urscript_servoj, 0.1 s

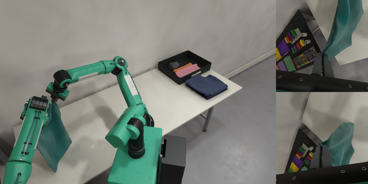R joints 139 43 -105 101 -78 84 -34, 595 -216 1274, 53 0 -85, -85 1 -53, 4. L joints 126 16 -87 88 94 -94 -17, 597 -9 1282, 53 0 -85, -85 -1 -53, 3. Torso joints 575. Base. Camera -79 491 2039, 17 -74 -65, -98 -20 -3
servoj([2.4237, 0.7539, -1.8319, 1.7658, -1.3688, 1.4745, -0.5908]) # right
rq_move(246) # right
servoj([2.2051, 0.2715, -1.5244, 1.5293, 1.6350, -1.6385, -0.3009]) # left
rq_move(248) # left
set_torso([0.575])
set_base([0.000, 0.000, 0.0000])

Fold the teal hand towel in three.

servoj([2.4232, 0.7530, -1.8313, 1.7624, -1.3696, 1.4766, -0.5957]) # right
servoj([2.2051, 0.2690, -1.5240, 1.5243, 1.6348, -1.6396, -0.3093]) # left
rq_move(243) # left
